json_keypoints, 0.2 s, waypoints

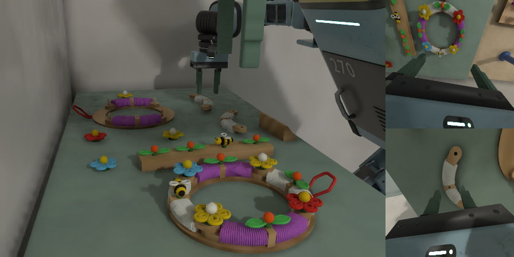R 373 -371 53, 1 0 -100, 99 12 1, 45. L 461 277 255, 0 0 -100, 0 100 0, 110. Base. Camera 574 700 305, -13 -93 -33, -99 14 2
{"right": {"points": [372.0, -371.4, 173.1, 341.3, -375.1, 52.7, 405.5, -367.5, 53.5]}, "left": {"points": [461.5, 276.6, 375.5, 461.4, 341.5, 255.5, 461.6, 211.5, 255.5]}, "base": [0.0, 0.0, 0.000]}

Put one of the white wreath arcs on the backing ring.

{"right": {"points": [372.3, -370.1, 153.6, 340.6, -374.1, 33.5, 404.9, -366.5, 33.7]}, "left": {"points": [461.6, 276.6, 375.4, 461.5, 341.5, 255.4, 461.6, 211.5, 255.5]}}
